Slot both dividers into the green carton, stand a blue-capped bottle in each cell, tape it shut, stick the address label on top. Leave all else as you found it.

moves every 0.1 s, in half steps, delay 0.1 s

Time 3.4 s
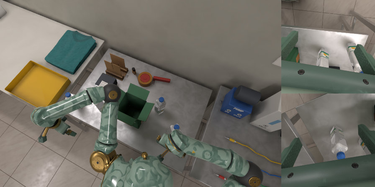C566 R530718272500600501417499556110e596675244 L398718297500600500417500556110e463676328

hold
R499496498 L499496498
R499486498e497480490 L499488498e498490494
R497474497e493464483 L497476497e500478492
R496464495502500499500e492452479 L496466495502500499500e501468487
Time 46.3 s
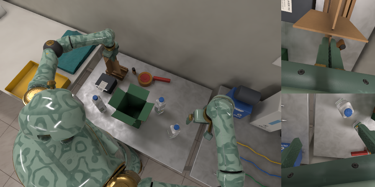C566 R565691296500600500401500511110e561651225 L450735418500600500547500588002e384671390

L500466500
hold
L498498499
hold
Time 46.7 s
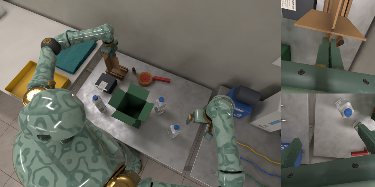C566 R565691296500600500401500511110e561651225 L450729418499600500547501588002e383669390

hold
hold
R484528500500500500496 L509476479
R468560503500500500473 L517450458
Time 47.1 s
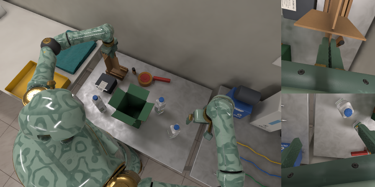C566 R564692296500600500401500511110e561651225 L450729418499600499547501588002e383669390

R455584504 L523428442
R449594504500500500477 L525418433
R445598505 L526414428
R446596507500498500500 L528414428
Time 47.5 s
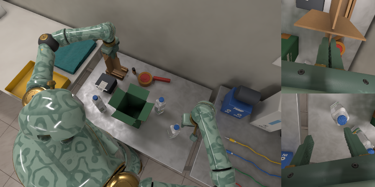C566 R554710296500600500401500511060e562658225 L455713405500600500547500588002e384662390

R452588505 L530414427498498501500
R459572503 L529414425
R476540503 L530418421
R492512500 L533426416
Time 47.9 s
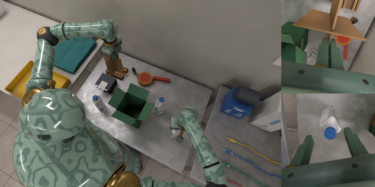C566 R545728298500600499401500510060e562668228 L463693388500600500546500589002e391648390

L535440409
L539456402
L542472397
L541486395
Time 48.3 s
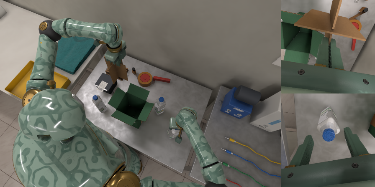C566 R545728298500600500401500510060e562668227 L472683368500600500546500589002e402638387

L541494393500498500500
L543498393
L543500393
L541500395
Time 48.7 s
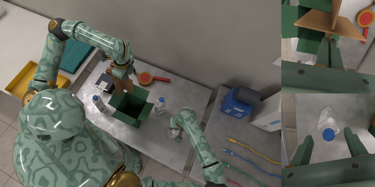C566 R545728298500600500401500510060e562668227 L481683346500600500545500589002e418631381

L536500407
L530500423
L518500453
hold
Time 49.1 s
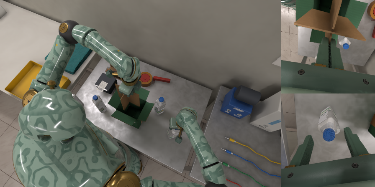C566 R545728297500600500401500510060e562668227 L488683330500600500545500589002e429628373

hold
hold
hold
hold
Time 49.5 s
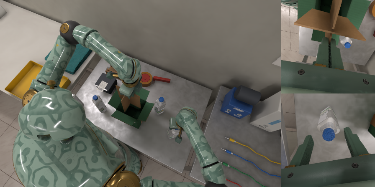C566 R545728298500600500401500510060e562668227 L488683330500600500545500589002e429628373

R499500498
R499500498
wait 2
L494518500504498491500
L488538501505496482500
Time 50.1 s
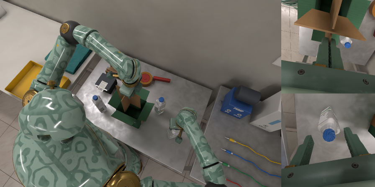C566 R545728297500600500401500510060e562668227 L488683330501600500545500589002e429629374

L485544500505496480500
L487540499504498484500
L492534500504498491500
L496526499
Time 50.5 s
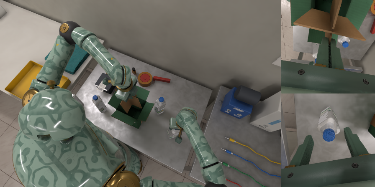C566 R545728297500600500401500510060e562668227 L485692330514599504542490590002e426634378

L491516496
L484510496
R499498498 L491516498499500502500
L504528501497500505500e515530502
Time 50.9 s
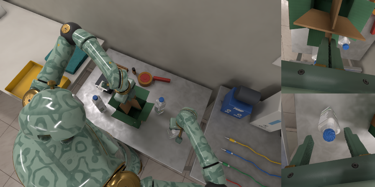C566 R545728297500600500401500510060e562668227 L483696329514599505542490590002e426636379

L518540503497500511500
L522548506496502516500
L521556507494500516500
L518564505496500514500
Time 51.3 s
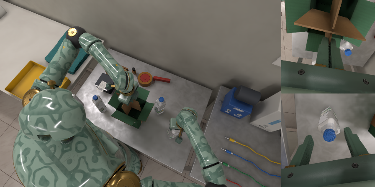C566 R545728297500600500401500510060e562668227 L486704330507600502543495590002e430642379

L509576504498500507500
L504586499
L499590498
L498592501
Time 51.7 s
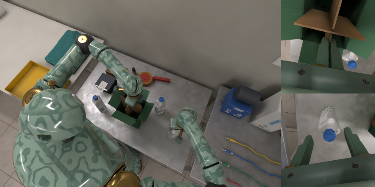C566 R545728297500600500401500510060e562668227 L489722331500600500543500590002e435656378

L500592500
L499588498
L499578498
L499564498e496554495
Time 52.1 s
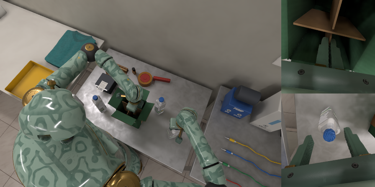C566 R545728297500600500401500510060e562668227 L489742331500600500543500590002e436670377

L500550500
L498538501500498500518
L498520501
L499506498500500500500
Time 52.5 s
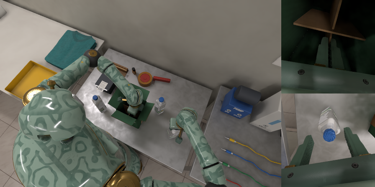C566 R545728297500600500401500510060e562668227 L489752331500600500542500591020e436677376

hold
hold
hold
hold
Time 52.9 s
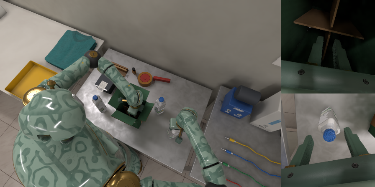C566 R545728297500600500401500510060e562668227 L489752331500600500543500590020e436677376

hold
L498498501
hold
hold
